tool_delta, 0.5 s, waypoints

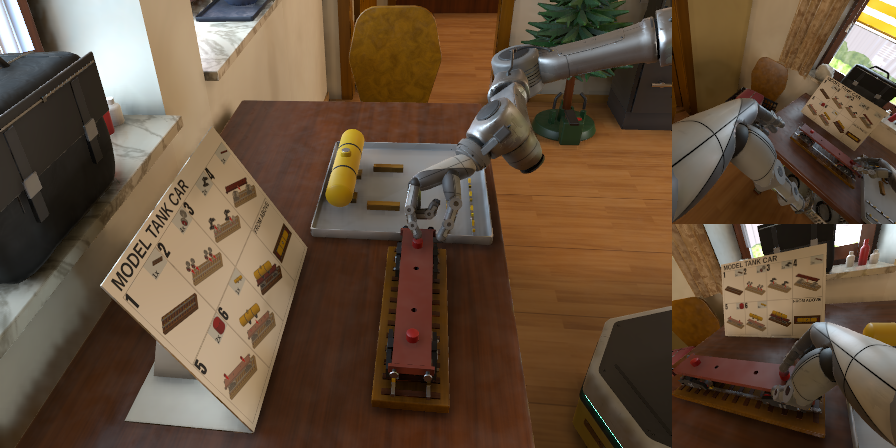R 134 603 813, -14 72 -68, -99 -3 17, 12, tips 15 30 134, 17 70 135, 7 47 79, -11 44 71. L 437 415 498, -47 57 67, 76 -12 64, 104, tips 9 10 133, 25 -112 135, 6 -113 135, -11 -113 131. Base. Camera 707, -3 58 81, 100 5 0

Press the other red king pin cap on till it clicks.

R492500510501499501502t500500500i497503501m500500501r500500499 L500499501500500500500 B500500500
